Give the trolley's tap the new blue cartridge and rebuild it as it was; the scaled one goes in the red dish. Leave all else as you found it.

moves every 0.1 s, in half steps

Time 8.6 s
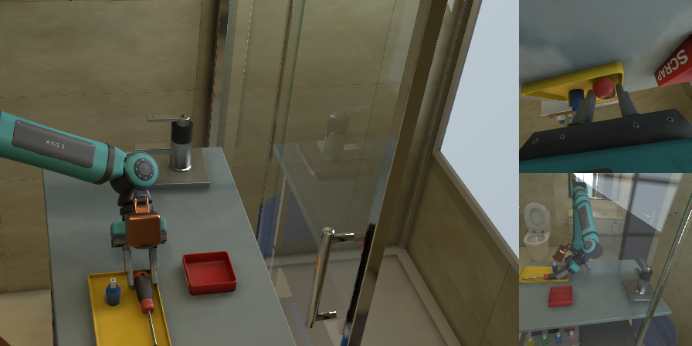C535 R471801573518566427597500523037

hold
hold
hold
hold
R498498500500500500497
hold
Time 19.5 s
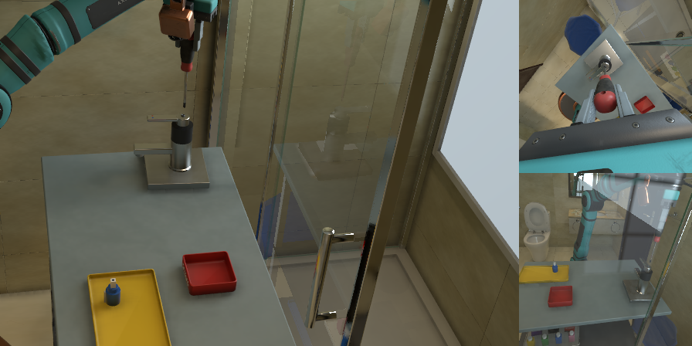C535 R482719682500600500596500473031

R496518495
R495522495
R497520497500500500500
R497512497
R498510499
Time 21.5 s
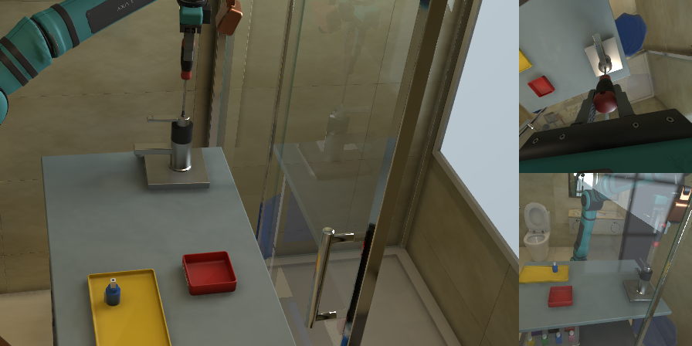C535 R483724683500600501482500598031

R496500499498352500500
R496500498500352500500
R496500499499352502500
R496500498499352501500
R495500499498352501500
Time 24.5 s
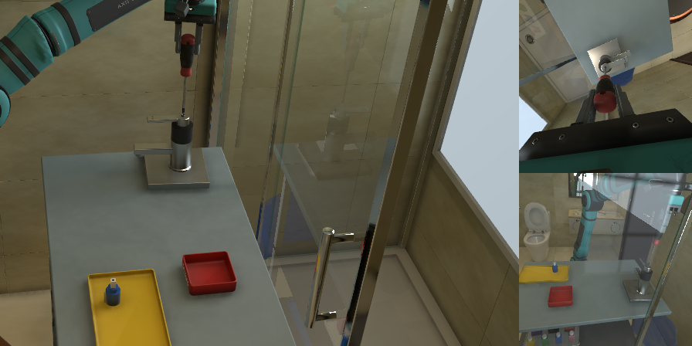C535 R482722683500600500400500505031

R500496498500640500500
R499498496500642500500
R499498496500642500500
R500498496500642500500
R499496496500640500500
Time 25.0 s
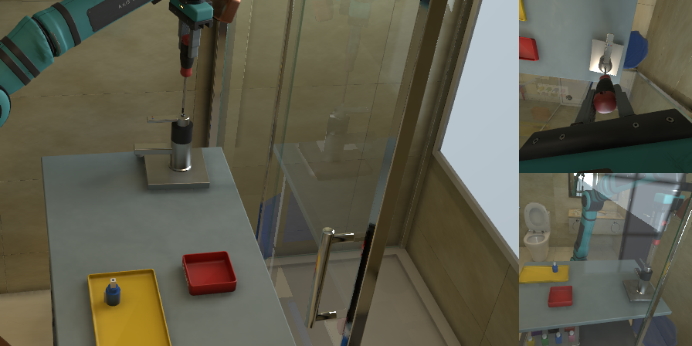C535 R483722683500600500452500588031

R499496494500640500500
R498496495498640499500
R497496493498642500500
R496496496498642500500
R497496495500642500500
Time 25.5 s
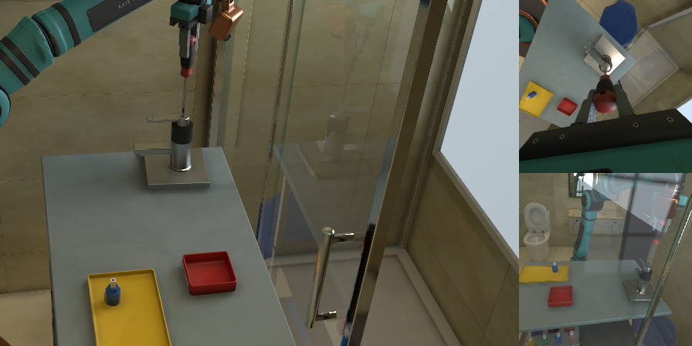C535 R483722682500600500549500587031

R496496495500640500500
R495496496500640500500
R494496497500642500500
R495498497500638500500
R495502496500606500500
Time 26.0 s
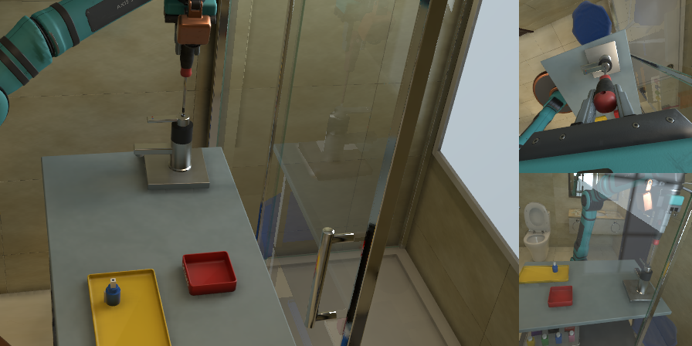C535 R482722682500600500600500506031

R496508497
R498510498500524500500
R498508498500504500500
R498504498500466500500
R500500496500420500500
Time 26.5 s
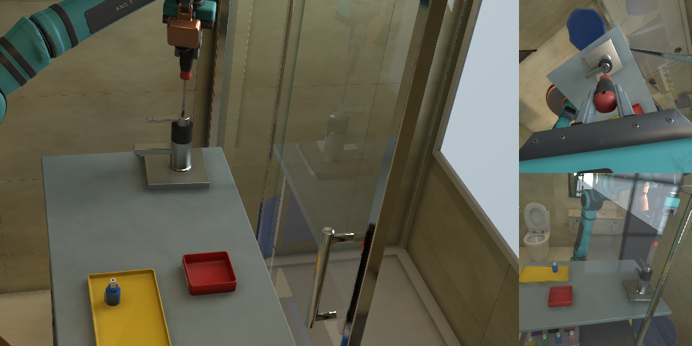C535 R482724682500600500600500498031

R500500498500382500500
R500500498500364500500
R500500500500360500500
R500500500500358500500
R500500500500358500500
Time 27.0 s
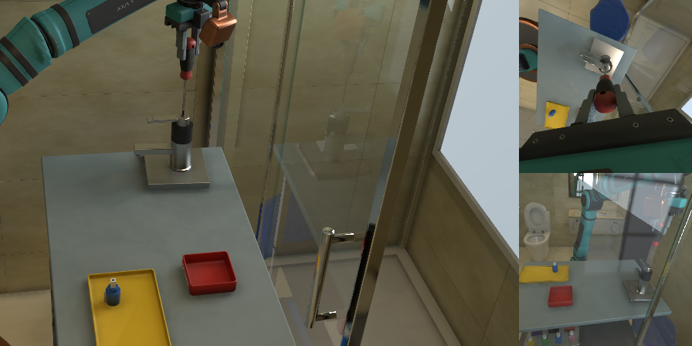C535 R483724682500600500560500580031

R499500501500358500500
R497500499500358500500
R496500501500356500500
R496500501500356500500
R496500500500356502500
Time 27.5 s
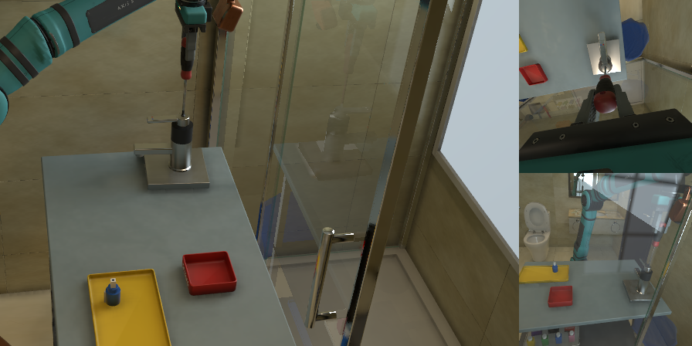C535 R483724683501600500464500593031

R496500499499358502500
R496500498499358502500
R494500498499358502500
R495500497498356501500
R494500497498356501500
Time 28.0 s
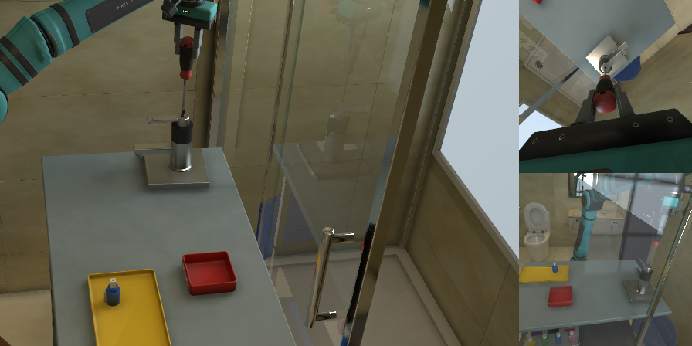C535 R482724683500600501402500518031

R495500497498358501500
R496500496498358500500
R497500496498358502500
R496500494499356502500
R497500494499358502500
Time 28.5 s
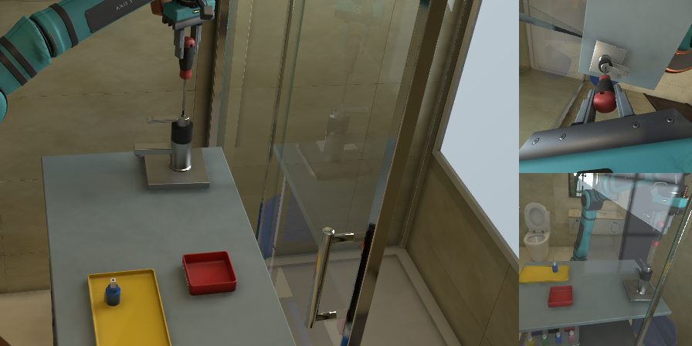C535 R482724683500600501432501426031

R497500495500358500500
R496500495497358500500
R497500495497384499500
R497500497498428500500
hold
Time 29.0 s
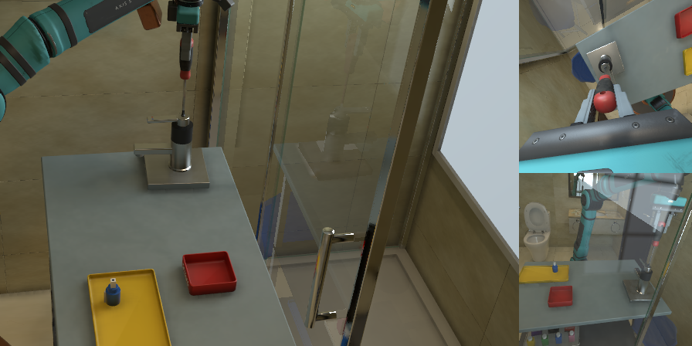C535 R482724683500600501505501400031

hold
hold
hold
R498492496
R498484496500506500500
R498482498500544500500
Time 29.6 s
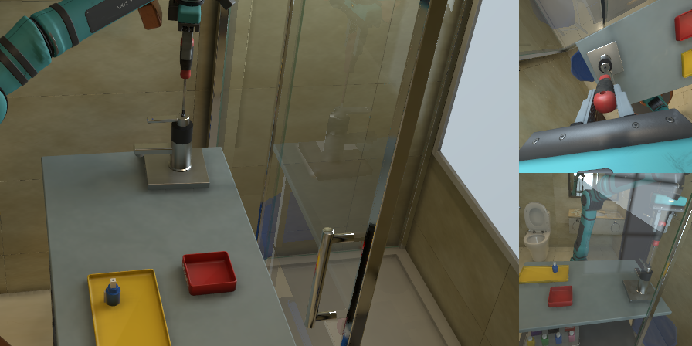C535 R482723683500600500505500400031

R498486498498588500500
R498494500500622500500
R498496500500636500500
R498496501502640499500
R500496500500640500500
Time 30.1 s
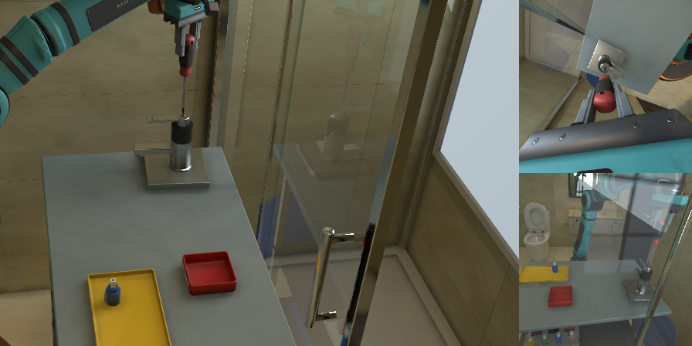C535 R482722683500600500427500431031

R500496500500642500500
R501496498500642500500
R501496498501642498500
R500496498500640498500
R500496498500640498500
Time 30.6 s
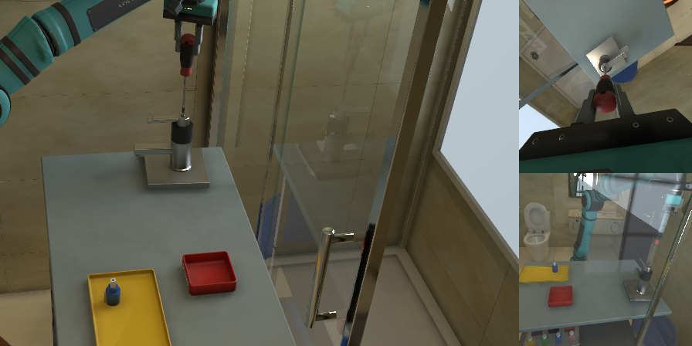C535 R483722683500600500403500526031

R499496496500640500500
R500498496500640500500
R500498496500642500500
R499498496500642500500
R498496496498642499500
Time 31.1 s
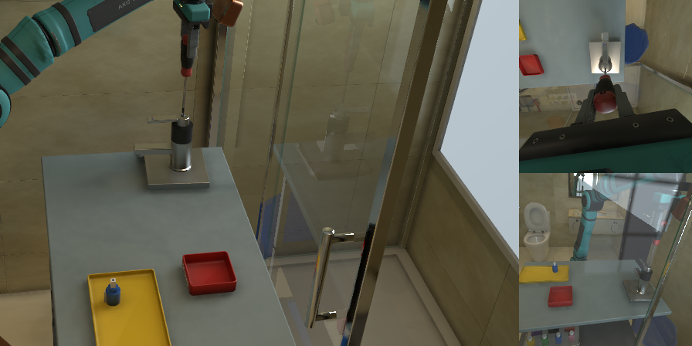C535 R483722683500600500471500596031

R498496495498640499500
R497496493498640500500
R496496494500640500500
R497496495500642500500
R496496495500642500500
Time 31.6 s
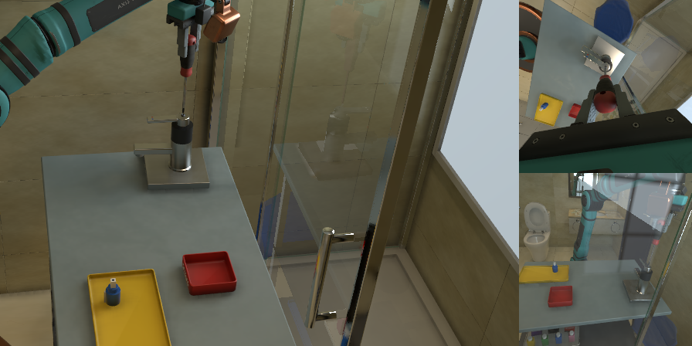C535 R483722682500600500565500576031

R495496496500642500500
R494496497500640500500
R495496497500638500500
R495502496500604500500
R496508497500562500500
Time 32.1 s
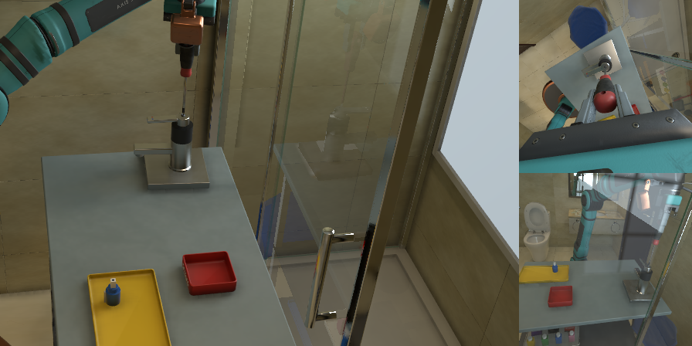C535 R482722682500600500600500494031

R496510498
R498508498500504500500
R500504498500464500500
R500502496500420500500
R502500498500382500500
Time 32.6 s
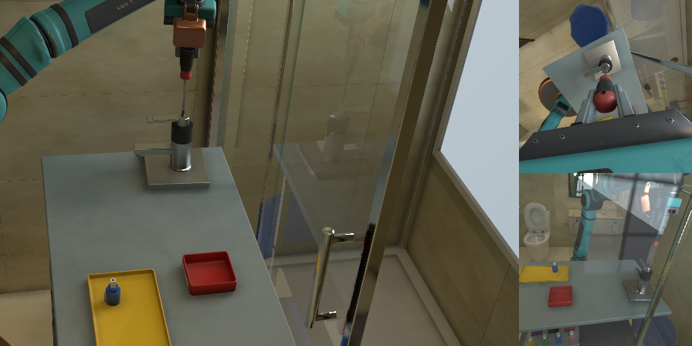C535 R482724682500600500599500514031

R500500498500366500500
R500500500500360500500
R500500500500358500500
R500500500500358500500
R497500500500356500500
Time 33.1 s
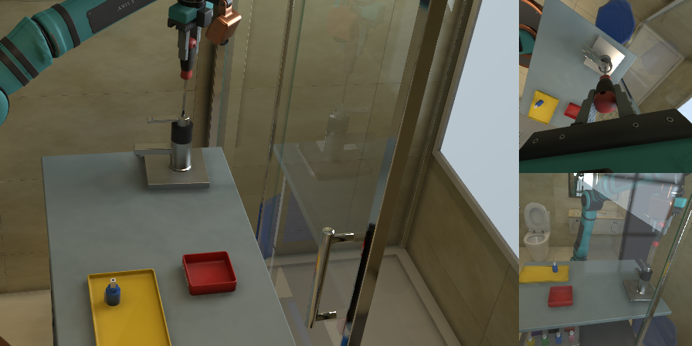C535 R483724682500600500543500590031

R497500499500358500500
R496500499500358500500
R496500501500358500500
R496500500500356502500
R496500499499356502500
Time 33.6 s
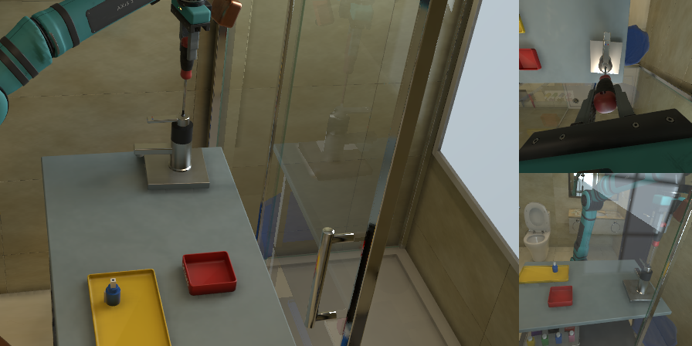C535 R483724683500600500445500584031

R496500498499358502500
R496500499499358502500
R493500498498358501500
R495500498498358501500
R494500495500358500500
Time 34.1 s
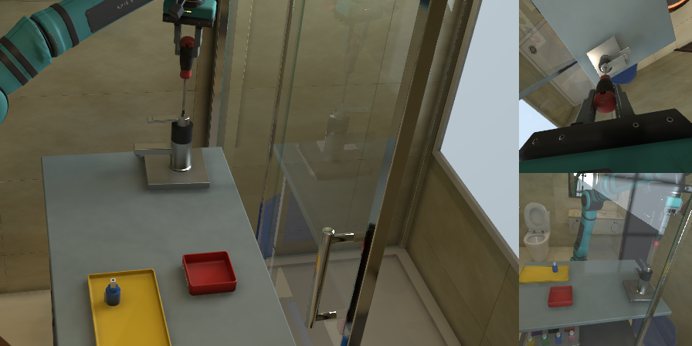C535 R482724683500600500400500498031

R496500496500358500500
R495500495500358502500
R495500496497358501500
R496500495497356501500
R497500495499356501500
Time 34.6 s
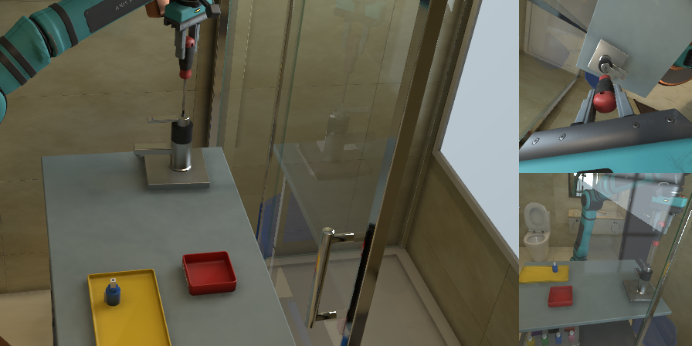C535 R482724683500600501449501414031

R498500494498358501500
R497500495498386501500
R497500495498430500500
R498500496
hold
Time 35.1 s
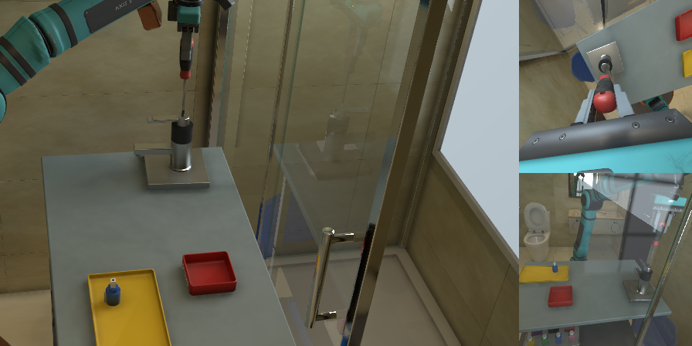C535 R482724683500600501507501400031

hold
hold
R496492496
R496484496500506500500
R498482498500544500500
R498486498498588500500
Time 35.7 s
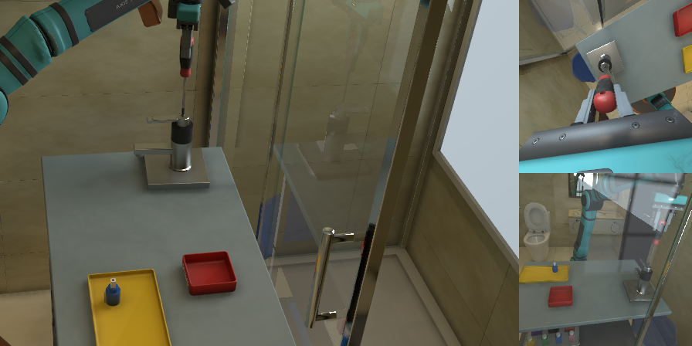C535 R482722682500600500495500400031

R498494500498622500500
R498496500500636500500
R498496501501640497500
R500496500502640499500
R500496500502640499500
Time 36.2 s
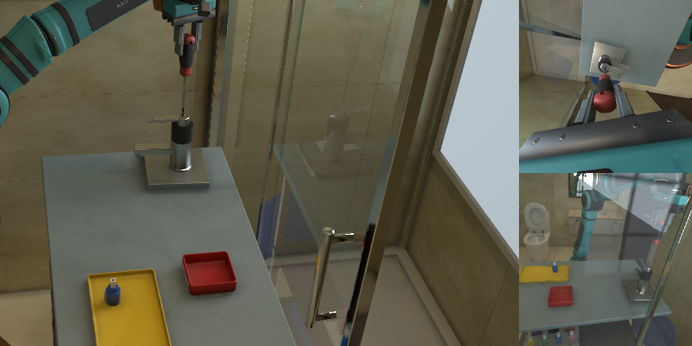C535 R482722683500600500415500447031

R501496498500640500500
R501496498500642500500
R500496498500642500500
R500496498500642498500
R499496496500640498500
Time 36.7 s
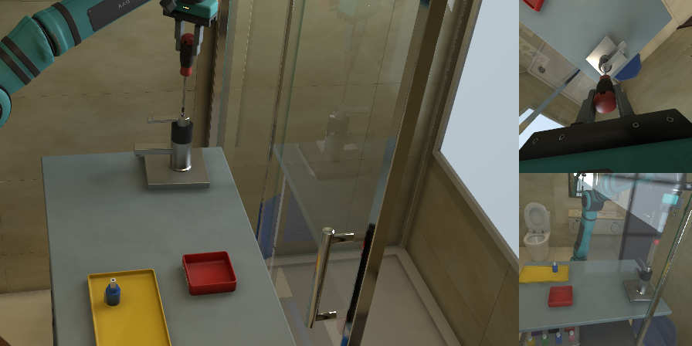C535 R483722683500600500410500544031

R500498496499640498500
R500498496500640500500
R500498494500642500500
R499496494500642500500
R498496495500642500500
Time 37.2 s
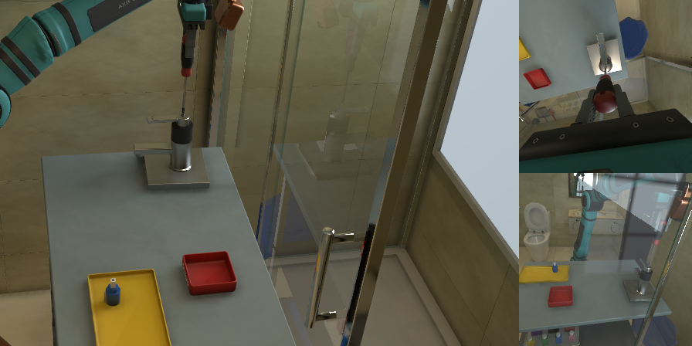C535 R483722683500600500490500600031

R497496495500640500500
R496496496500640500500
R495496495500640500500
R496496495498642501500
R495496496498642501500
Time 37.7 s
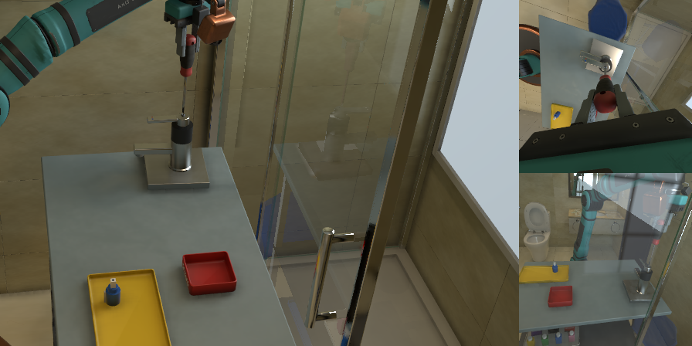C535 R483722682500600500579500561031

R496496496500642500500
R495496497500638500500
R495502496500604500500
R496508497500560500500
R498510498500524500500
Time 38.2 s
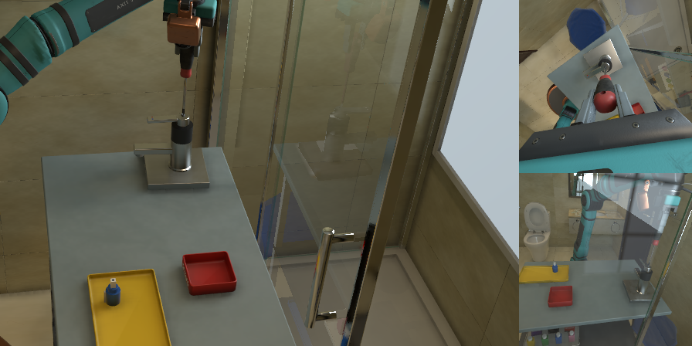C535 R482723682500600500600500490031

R498508498500504500500
R498504498500466500500
R500502498500420500500
R500500498500382500500
R500500498500364500500
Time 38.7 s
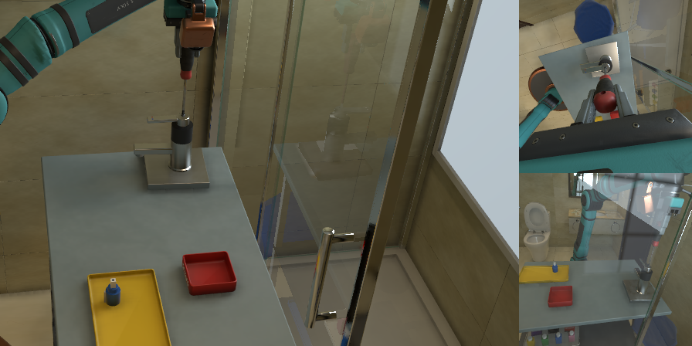C535 R483724682500600500595500532031

R500500498500360500500
R500500500500358500500
R500500500500358500500
R497500500500358500500
R497500499500358500500
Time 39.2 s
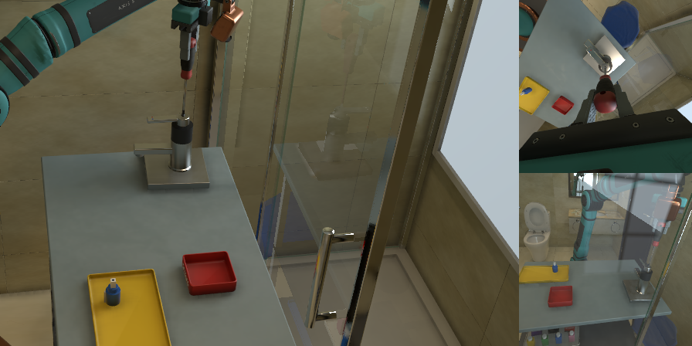C535 R483724683500600500524500597031

R496500499500356500500
R496500501500356500500
R496500500500356502500
R496500499499358502500
R496500500499358502500
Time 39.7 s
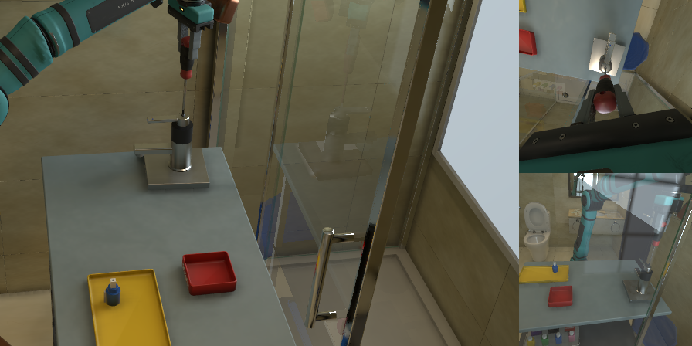C535 R483724683500600500430500571031

R496500499499358502500
R495500497498358501500
R494500497498356501500
R494500495500356500500
R496500496498356500500
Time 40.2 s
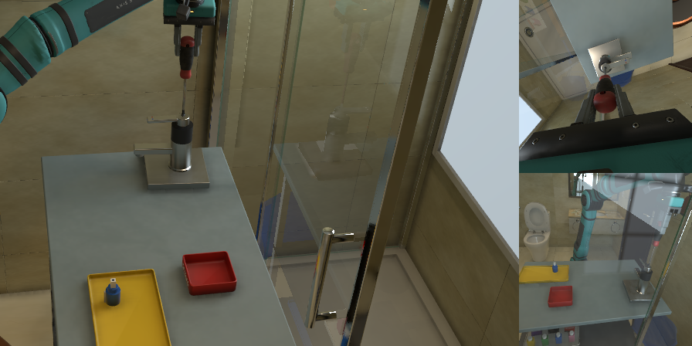C535 R482723683501600501402501478031

R497500496498358502500
R497500495497358501500
R496500495497358501500
R495500493500358500500
R496500495497358500500
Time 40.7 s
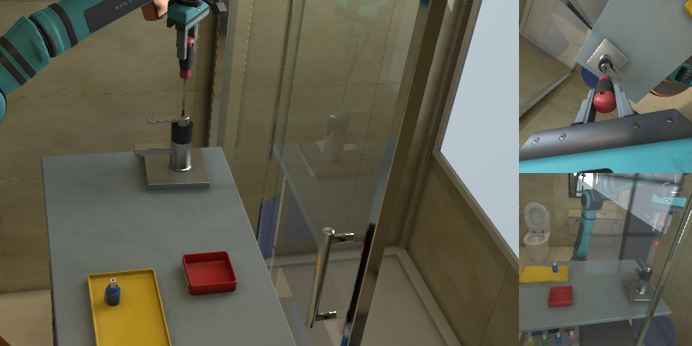C535 R482723683500600501467501406031

R497500495498386501500
R499500496498428500500
hold
hold
hold
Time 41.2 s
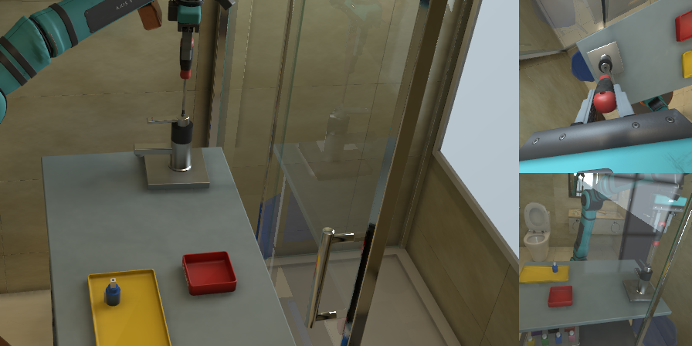C535 R482723683500600501507501400031

hold
R498492498
R498484498498506500500
R498482498498544500500
R496486498500588500500
R498492500500622500500
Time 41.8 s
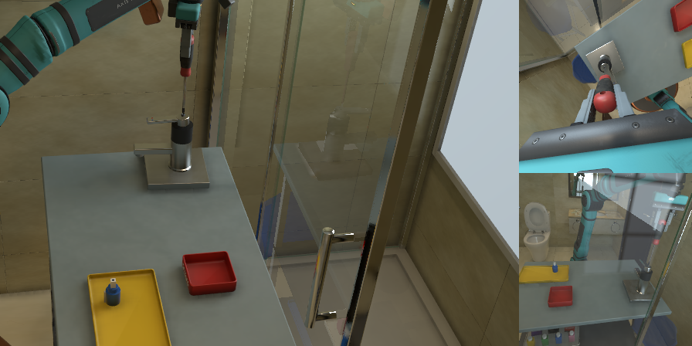C535 R482722683500600500487500401031

R498496500500636498500
R500496500499640498500
R500496500502642499500
R500496500502642499500
R501496498501640498500
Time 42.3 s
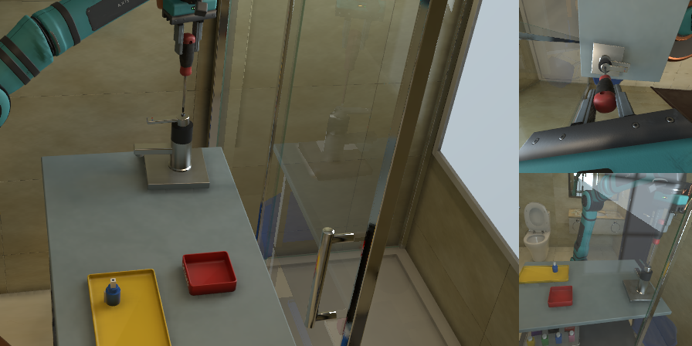C535 R482722683500600500410500457031

R501498498500640500500
R500498498500640500500
R500498496500642500500
R499496496500642498500
R499496496499642498500
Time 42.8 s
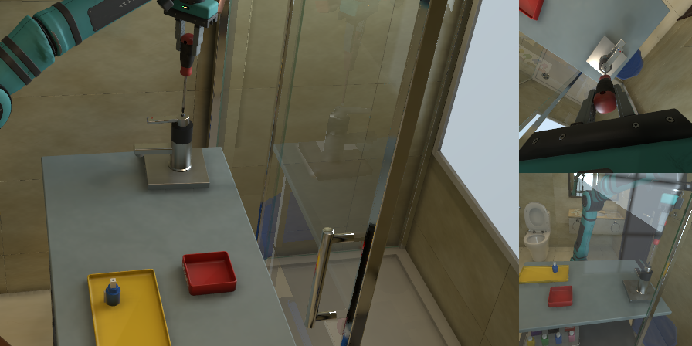C535 R483722683500600500415500553031

R500496496499640498500
R499496496500640500500
R499496494500640500500
R498496495500642500500
R497496495500642500500
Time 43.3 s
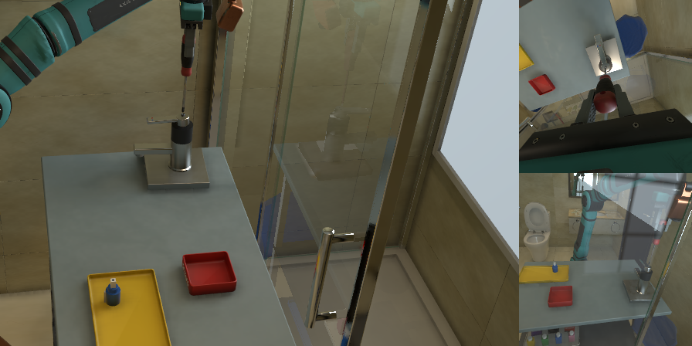C535 R483722683500600500500500600031

R496498494500642500500
R497498495500640500500
R496496495500640500500
R495496496500640500500
R494496497497642500500
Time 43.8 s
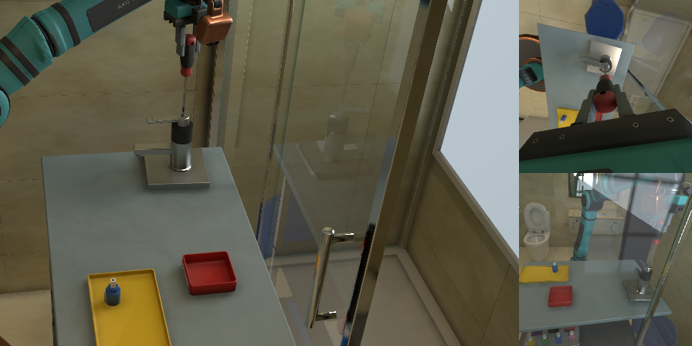C535 R483722682500600500585500553031

R495496497497638501500
R495500496500606500500
R496508497
R496510496502524500500
R498508498500504500500
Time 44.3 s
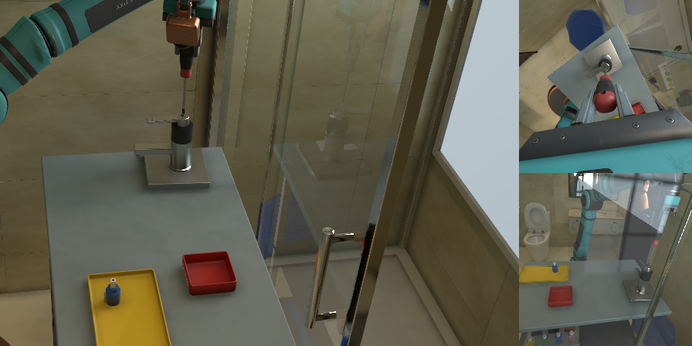C535 R482723682500600500599500489031

R500504498500466500500
R500502498500420500500
R500500498500382500500
R500500498500364500500
R500500500500360500500
